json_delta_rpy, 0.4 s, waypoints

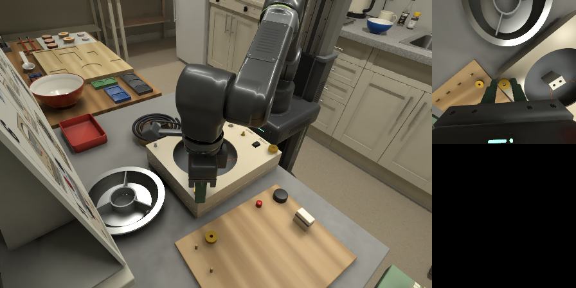R 625 250 934, 0 0 -100, -59 -81 1, 31. Base. Camera 841 507 1345, -53 -55 -65, -76 65 8

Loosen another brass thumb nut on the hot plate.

{"arm": {"position": {"x": 0.2, "y": -0.7, "z": 0.0}, "rotation": {"roll": 0.0, "pitch": -0.3, "yaw": -35.3}, "grip": 0.00}, "base": {"forward": -0.1, "left": 0.1, "turn_left": 0.0}}
